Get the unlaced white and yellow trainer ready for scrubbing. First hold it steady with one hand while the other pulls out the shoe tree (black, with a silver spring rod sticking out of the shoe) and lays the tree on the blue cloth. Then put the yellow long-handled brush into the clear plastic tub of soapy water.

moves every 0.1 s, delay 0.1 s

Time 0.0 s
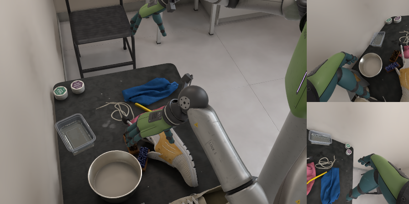C548 R497689512500600499401500513096t515488623i521606624m504606625r487607622l472604602e582678557 L499694392501600500599499487096t515512623i521394624m504394625r487393622l472396602e565679322

hold
R502503498499499501500t500506501i500494501m500494500r500494500l500496502 L502504502500499499500
R506508495498497502500t500511501i500489501m500488500r500488500l500491504 L505511504500496497500
R510514492497494505500t500511501i500488501m500488500r500488500 L509520507500493495500
R514520488495491507500t500512500i500488500m500488500r500488500 L513529511501490492500
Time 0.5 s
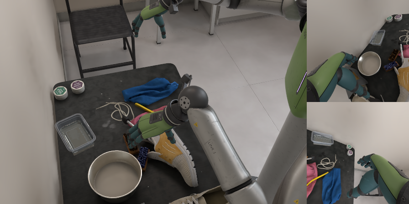C548 R498691510498600497401498510086t515496624i521597626m504598625r488598622l472598605e583679558 L501698394504600500600496492096t515512623i521394624m504394625r487393622l472396602e565680323

R518524485494490508500t500512500i500489500m500488500r500488500l501494503 L516535513501488490500
R520527484493489509500t500512500i500489500m500488500r500488500l501490503 L517538514501487490500
R521529483493488510500t500512500i500489500m500488500r500488500l501488502 L518540515501486489500
R520529483493488510500t500504500i500498500m500499500r500495500l500491501 L518540515501486489500
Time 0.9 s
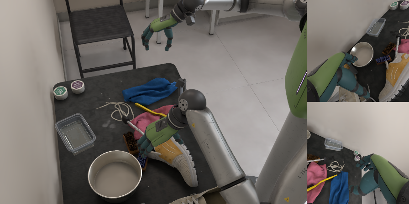C548 R506702503486598487401485495058t515510624i521583626m504583625r488583622l473588609e596687563 L509713399518598504598482510096t515512623i521394624m504394625r487393622l472396602e564687328

R520529482492488509500t501515498i500493499m500497499r500496500l500493500 L518540515500486489500
R520529482492488509500t500501500i500497500m500496500r500498500l500497500 L518540514500486489500
R520529483493488510500t499500500i500498500m500499500l500497500 L518538514501487490500e503518514
R521529483493488510500t500510499i500493500m500495500 L516536512501488490500
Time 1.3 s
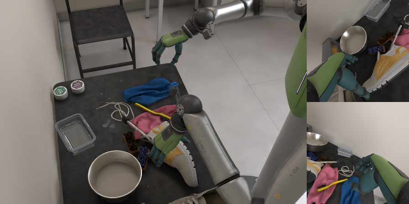C548 R514715495475593473407469480043t515519624i521576625m504578625r488577622l473580609e612693567 L517731406533594510589466530096t515512623i521394624m504394625r487393622l472396602e565697335

R520527484493488509500t500499500i500499500m500499500r500499500 L513529510501490492500
R517525485493489509500t501506499i500496499m500497499 L509521508501493495500
R513520488494492507500t500494501i500503500m500500501 L505512504500496497500
R509515491496494504500m500500501
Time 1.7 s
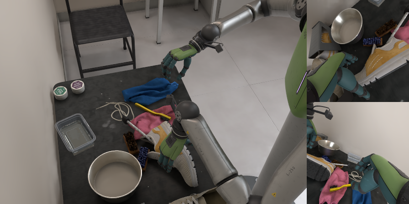C548 R522726488468586460417454469037t515522624i521573625m504575625r488576622l473579609e623695568 L523742410540590516580457541096t515512623i521394624m504394625r487393622l472396602e567703340

R505508495498497502500
R502502498499499501500
Rm500500499
hold
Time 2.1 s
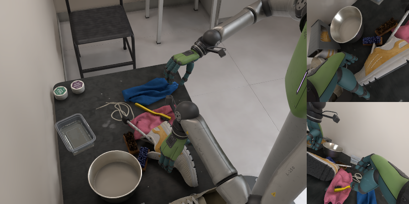C548 R524729486467583456420451467043t515518625i521575625m504576626r488576622l473579609e625695569 L523742410541590516580456541096t515512623i521394624m504394625r487393622l472396602e567704340

hold
Le497495497
Le494488494
Le492484492
hold
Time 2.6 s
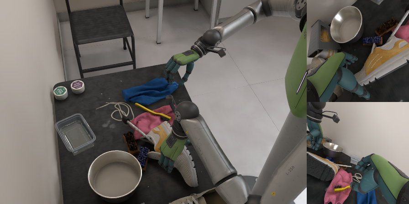C548 R524729486467584456420451467043t515518625i521575625m504576625r488576622l473579609e625695569 L523742410541590516580456541096t515512623i521394624m504394625r487393622l472396602e565701339

hold
hold
L503508501501500500500
L506516501501499501500
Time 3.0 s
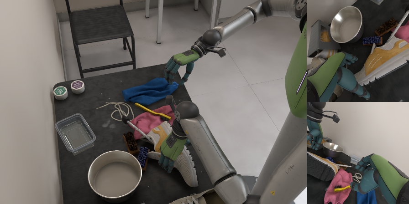C548 R524729486467584456419451467043t515518625i521575625m504576625r488576622l473579609e625695569 L523742410541590516580456541096t515512623i521394624m504394625r487393622l472396602e564699338

L508523501502499501500e509506495
L508525502502499501500
L506522502502499501500
L505518502
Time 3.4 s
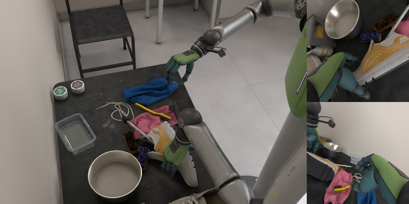C548 R524729486467584456420451467043t515518625i521575625m504576625r488576622l473579609e625695569 L526751411540590519580456541096t515512623i521394624m504394625r487393622l472396602e568701336

L504515500
L503513500
L502509500
Lt500496501
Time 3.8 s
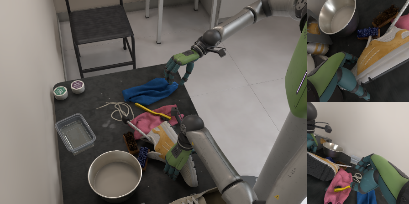C548 R524729486467584456420451467043t515518625i521575625m504576625r488576622l473579609e625695569 L528758412539590520580456541096t515515622i521394624m504394625r487393622l472396602e570704336

Lt500495502i500505501m500505500r500505500l500503502
hold
Li500505501m500505500r500505500l500503502
Li500506500m500505500r500505500l500504502
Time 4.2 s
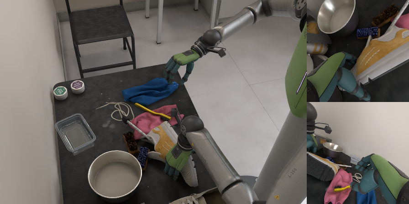C548 R524729486467584456420451467043t515518625i521575625m504576625r488576622l473579609e625695569 L528758412539590521580456541096t515517621i521399625m504398625r488397622l472398603e570704336

Lt500495502m500505500r500505500
Li500504500m500505500r500505500l500503501
Li500505500m500505500r500505500l500501501
Li500505500m500505500r500505500
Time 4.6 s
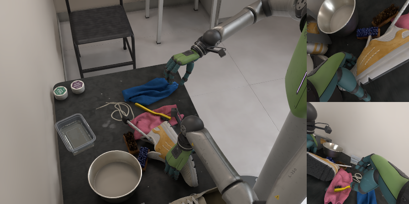C548 R524729486467584456420451467043t515518625i521575625m504576625r488576622l473579609e625695569 L528758412539590521580456541096t515518621i521405625m504403625r488403622l472402606e570704336

Li500504500m500505500r500505500l500504502
Li500499500m500505500r500505500l500501500
Li500499500m500505500r500505500l500502501
Lm500505500r500505500l500502501
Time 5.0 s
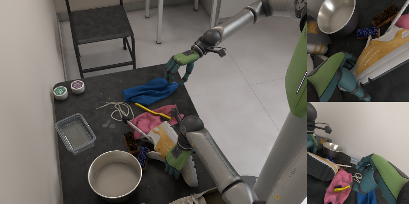C548 R524729486467584456420451467043t515518625i521575625m504576625r488576622l473579609e625695569 L528758412539590521580456541093t515517621i521409625m504410625r488409622l472405607e570704336

Lm500505500r500505500l500508503
Lm500505500r500505500l500503501
Lm500505500r500505500l500504501
Lt500489504i500503501m500501500r500501500l500505500
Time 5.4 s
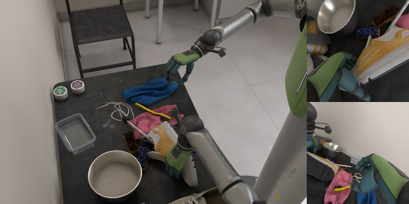C548 R524729486467584456420451467043t515518625i521575625m504576625r488576622l473579609e625695569 L528758412539590521580456541090t515517621i521408625m504415625r488416622l472410609e570704336

Lt500475506i500510500m500504499
Lt501462506i500517500m500508499
L501504500t501461505i500518499m500511498
Li500520500m500512498r500506500
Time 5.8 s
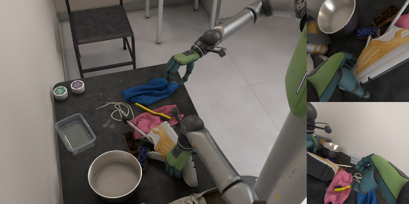C548 R524729486467584456420451467043t515518625i521575625m504576625r488576622l473579609e625695569 L528758412539590520580456541082t515509624i521409626m504415625r488416622l472415609e570704336

R499501500 Lt501468503i500521499
Lt502469503
hold
hold
L502504501499501502500
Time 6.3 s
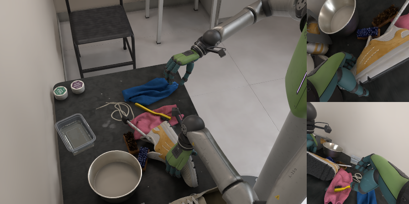C548 R524729486467584456420451467043t515518625i521575625m504576625r488576622l473579609e625695569 L528758412539590520580456541079t514506624i520409626m503415625r487417622l472415609e570704336

L503503502498503504500
L505502503497504507500
L507501505496505509500
L508501505495507511500t497473502m501513497r500504499
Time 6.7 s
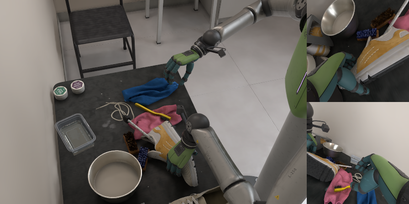C548 R524729486467584456420451467043t515518625i521575625m504576625r488576622l473579609e625695569 L529757412532593516585464539076t518503625i520409626m503415626r487417622l472415609e571704336

L509501505495508512500
R500500500 L510501503495507513500
L511501502496507513500t494475501r501506500
L510502502496507513500
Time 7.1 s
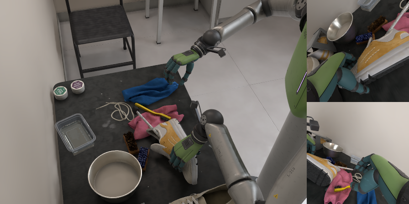C548 R524729486467584456420451467043t515518625i521575625m504576625r488576622l473579609e625695569 L531756415517598507593482531074t518501626i520410626m503415626r487417622l472415609e571705336

L510503502496508513500e504500496
L510503501496508513500
L510503500497507514500
L510504499497507514500t495478501r500506499
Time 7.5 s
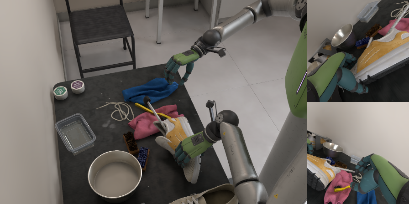C548 R524729486467584456420451467043t515518625i521575625m504576625r488576622l473579609e625695569 L535755416499600502598501521072t515499626i521410626m503415626r488417622l472415609e573705335

L509504498498507514500
L508505498498507514500
L509505498498507514500
L508506497498507514500
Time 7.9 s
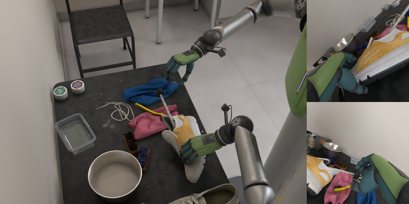C548 R524729486467583456420451467043t515518625i521575625m504576625r488576622l473579609e625695569 L538754417480598500597520511072t514500625i521411626m504415626r488417622l472415609e576706333

L507506496499506514500
L507506497499506513500t499478501e508499492
L506506497499506512500e506498493
L504506497499505509500
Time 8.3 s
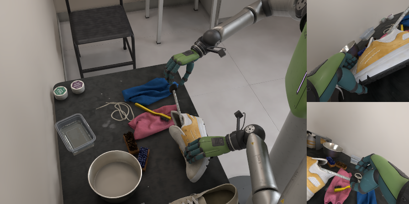C548 R524729486467584456420451467043t515518625i521575625m504576625r488576622l473579609e625695569 L542754416462593502593538501071t513499625i521411626m504415626r488416622l472415609e580707331

L502505497500503507500
hold
hold
hold
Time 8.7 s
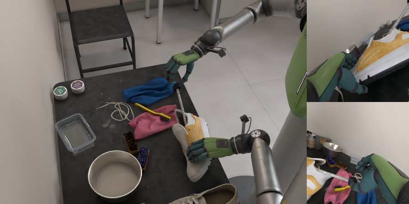C548 R524729486467584456420451467043t515518625i521575625m504576625r488576622l473579609e625695569 L543755416456590504590544498070t514498625i521411626m504415626r488417622l472415609e582707329

R504504497499501502500
R508509494499503504500t499500499 Lt499480502
R508513491499503504500
R505515491499503504500
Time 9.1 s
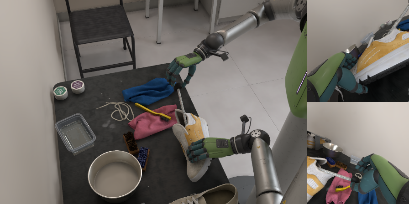C548 R526731484463582456420448469043t515518624i521575625m504576625r488576622l473579609e628699567 L543755416456590504590544498072t514500625i521411626m504415626r488417622l472415609e582707329

R500516492 L497505497
R496515492 Lt500478502r499506500
R493514492
R493513492
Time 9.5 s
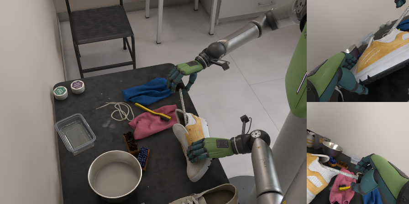C548 R526738481460580456421445471043t515518624i521575625m504576625r488576622l473579609e632707560 L543754416456590504590544497074t514502625i521411626m504415626r487416622l472415609e582707329

R493513493
R494511494
R497506496
hold
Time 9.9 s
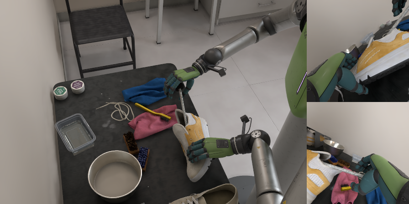C548 R523743478460580456421445471043t515518624i521575625m504576625r488576622l473579609e629711557 L543754416456590504590544497074t514502625i521411626m504415626r487417622l472415609e582707329

hold
Rt500502500i500497500m500498500r500497500l500498500
Rt500504500i500495500m500496500r500495500l500495500
R499501500i500495500m500496500r500495500
Rt500503500i500495500m500496500r500495500l500495500
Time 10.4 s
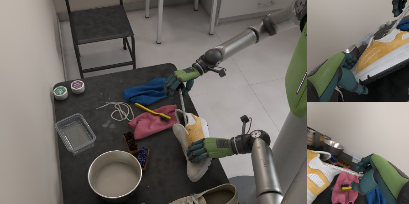C548 R523743478460580456421445471038t515520624i521572625m504573625r488573622l473575609e629712556 L543754416456590504590544497074t514502625i521411626m504415626r487417622l472415609e582707329

Rt500503500i500495500m500496500r500495500l500495500
Ri500495500m500496500r500495500l500495500
Rt500503500i500495500m500496500r500495500l500495500
Rt500503500i500495500m500496500r500495500l500495500
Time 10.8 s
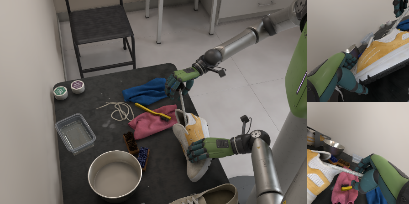C548 R523743478460580456421445471029t515523624i521566625m504568625r488567622l472569609e629712556 L543754416456590504590544497074t514502625i521411626m504415626r487417622l472415609e582707329

Rt500503500i500495500m500496500r500495500l500495500
Rt500503500i500495500m500496500r500495500l500495500
Rt500503500i500495500m500496500r500494500l500495500
Rt500504501i500495500m500496501r500494500l500495500 Lt501477502i499519500m501513498
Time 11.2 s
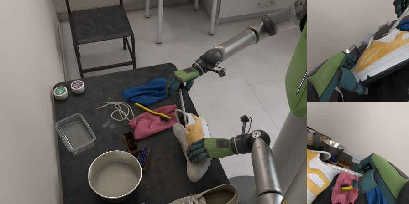C548 R523743478460580456421445471020t515526624i521560626m504563625r488560622l472563609e629712556 L543754416456590504590544497074t514502625i521411626m504415626r487417622l472415609e582707329

Ri500494500m500496501r500494500l500495500
Rt500505500i500494500m500495500r500494500l500495500
Rt500506500i500495500m500494500l500495500
Rt500507500m500494500l500495500
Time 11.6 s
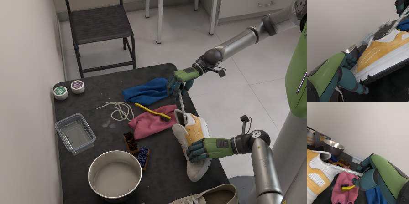C548 R523743478460580456421445471010t515531625i521553626m504558626r488553622l472557609e629712556 L543754416456589504589545497073t516501626i521411626m504415626r487417622l472415609e582707329

Rt500506500m500494500
Rt500506500
Rt500506500
Rt500503499i500499499
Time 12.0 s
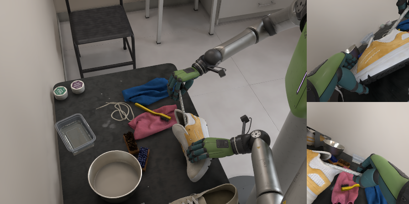C548 R523743478460580456421445471000t515538625i521551626m504551626r488551622l472553609e629712556 L543754416456589504589545497073t516501626i521411626m504415626r487417622l472415609e582707329

Rt501510497i500495498m500497499 Lt498477502i499520499r500505500
Rt502519492i499489495m500495497
Rt503523490i499487495m500494497
Rt502513495i499492497m500497498
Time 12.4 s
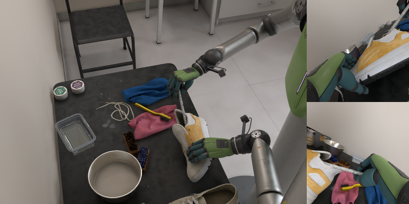C548 R523743478460580456421445471000t515542624i521551625m504549625r488551622l472553609e629712556 L543754416456590504590545497074t515502626i520411626m504415626r487417622l472415609e582707329

Rt501502499i499495498m500499500r500495500l500498500
R498500500500499497500t500499500i498496499l500496500
R496500501500498494500i499498499m501500500r500500499l501501500
R494501502501497490500
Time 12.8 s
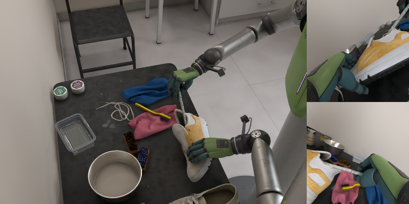C548 R523743478463582456420448471000t514541624i522551626m504549625r488547622l472550609e628711557 L543754416456590504590544498074t515502626i520410626m504414626r487416622l472415609e582707329

R492501503502496486500i500496499m500499500r500499500l500499500
R490501504502495483500l500497500
R490501504501495482500
R490501503502495482500r500499500
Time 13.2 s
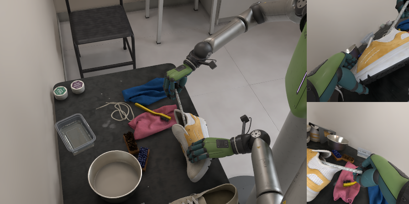C548 R520744479484588456413466464000t515540624i522550626m504549625r487547622l472550609e615701563 L543754416456590504590544498074t515502626i520410626m504414626r487417622l472415609e582707329

R491502504503496483500t502515494i498491496m501497498e470482499
R492502503505499483500t503527487i497484493m501493496
R492503503507502483500t505532483i497481491m501492495
R492504504507504483500t505530485
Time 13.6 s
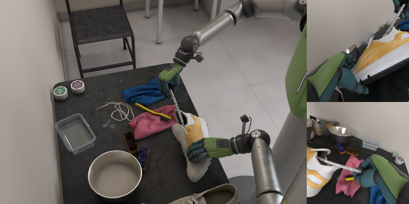C548 R518745480509591460409492460000t514543623i522550625m504548625r487547622l473549609e602693563 L543754416456590504590544498074t515502626i520410626m504414626r487416622l472415609e582707329

R493504505507504483500
R494503506507504484500t505528486
R494503507508504483500i497480490
R494503509508504483500 Lt497477502i500520499m501512498
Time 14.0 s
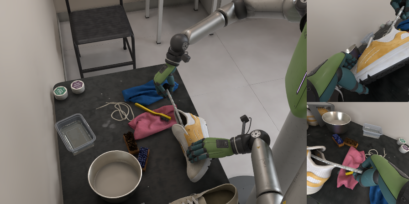C548 R517747482530590469408519465000t514544623i522549625m505548624r487547622l473549609e593691558 L543754416456590504590544498074t515502626i520410626m504414626r487417622l472415609e582707329

R494502510508504483500
R493500510508504484500
R491500509508503484500
R490500510508503485500
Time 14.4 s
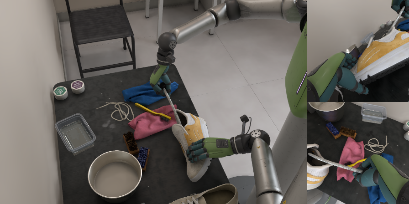C548 R516747485551583477415545473000t514544623i522549625m505548625r487547622l473549609e583689553 L543754416456590504590544498075t515502626i520410626m504414626r487416623l472415609e582707329

R490499512508503486500
R491498513506503489500
R493498509504502493500 Lr500505499
R495499506
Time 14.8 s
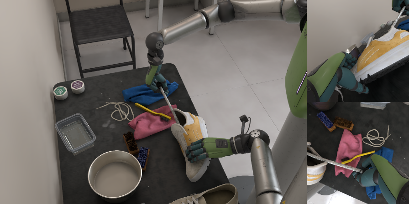C548 R514747489565574484424562480000t514545623i522550625m505548624r487547622l473549609e575686545 L542755416455589504589545498074t516501626i520409626m504413627r487416623l472415609e582707329

hold
hold
R495497505501501498500
R492494507503501497500i497479490
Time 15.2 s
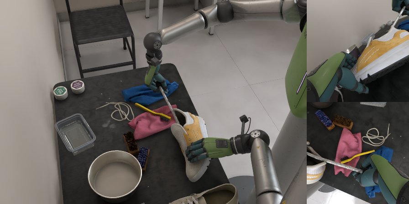C548 R513747489567573485426564481000t515545623i522550625m505548624r487547622l473549609e573686544 L542755416455589504589545498074t516501626i520409626m504413627r487416622l472415609e582707329

R490493509505502497500
R489492510505502497500t504526486
R491493507504500497500
R491493506503499498500
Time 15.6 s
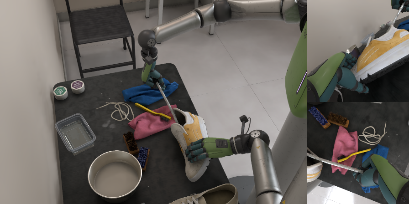C548 R510743492570570489429569486000t514545623i521550625m505548625r487547622l473549609e569683541 L542755417455589504589545498074t516500626i520408626m504413626r487415622l472415609e582707329

R492495507502499499500
R493496505501499500500t505525487i498482492m500493496
R496498503501499500500t504517492i498487494m499495497
Rt503511496i499490496m499497498
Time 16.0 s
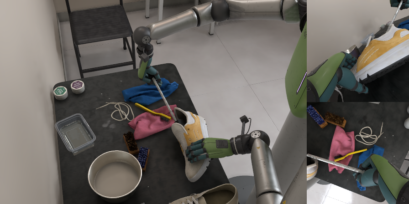C548 R507741495571570493430570487000t514545623i521549625m505548625r487547622l473549609e566680538 L542755416455589504589546498074t515500626i521408626m504413627r487415622l472415609e582707329

Ri497492497
Rt502512496i495496498
R500500500t504512496
R499496501500499503500i499493497
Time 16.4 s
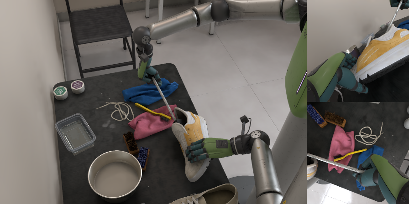C548 R507741495571570493430570487000t512545623i521548625m503549625r487547622l473549609e566680538 L542755416454589504589546497074t514500626i521408626m504413627r487415622l472415609e582707329

R499492503499498506500t506512495i499492497m501495498
R498489505499497508500e507493515
R497488505498495509500
R495487504497494511500 Lt498478501r501505500
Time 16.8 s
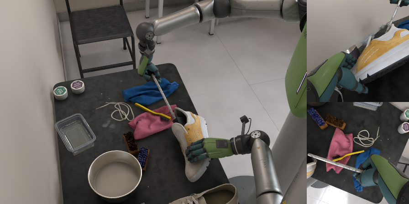C548 R506737497565576495424563483000t512546623i521548625m504550626r487547622l473549609e568679542 L542755416454589504589546497074t514500626i521408626m504413627r487415622l472415609e582707329

R493488503495493513500i499491496
R492490503494491514500
R492491503493491514500
R492491504492492515500 Lt498479501r500504500
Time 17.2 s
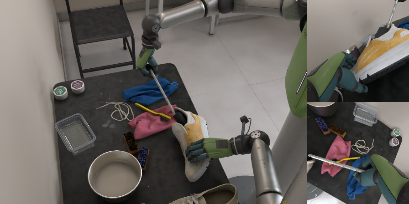C548 R502733498549587496416545470000t512546622i521549625m504550626r487547622l473549609e573678548 L542755416454589504589546497072t515497626i521408626m504413627r488415622l472415609e582707329

R493491506491493515500t506513495i499489496m501494498
R493491508491493514500t506516493i499487495m501493497
R493491509491493514500t506511496i499490496m501494497
R494490513490495514500m500495497
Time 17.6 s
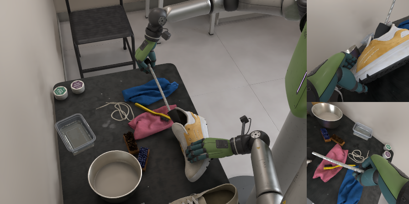C548 R499729501529595488413521456000t514546622i524546624m504549626r487547622l473549609e580680555 L542755416454589504589546497072t514497626i521408626m504413627r488415622l472415609e582707329

R497488519489497514500t504513495i495491496m500495497
R502485526490500512500t505511495i497491496
R508482532490502508500t506512495
R515480532492504504500e531491523
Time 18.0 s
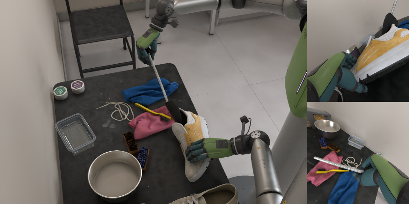C548 R498723510511596475412497452000t513546622i522547625m504549626r487547622l473549609e591681562 L542755416454589504589546497072t514497626i521408626m504413627r488415622l472415609e582707329

R519480530494506502500i498492497 Lt500479501
R517483522495506501500t507514494i498491496
R512489515496504500500t507512496i498492497
R506495507t504511496
